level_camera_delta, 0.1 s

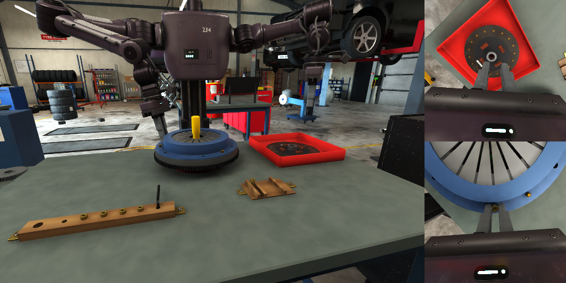R -178 188 712, 21 98 -6, -29 0 -96, 12. L 349 88 739, 0 100 0, -45 0 -89, 20. Base. Camera 1135, 0 29 96, 100 1 0

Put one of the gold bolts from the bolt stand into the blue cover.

R500506500500500500489 L500501500500500500500 B500500500
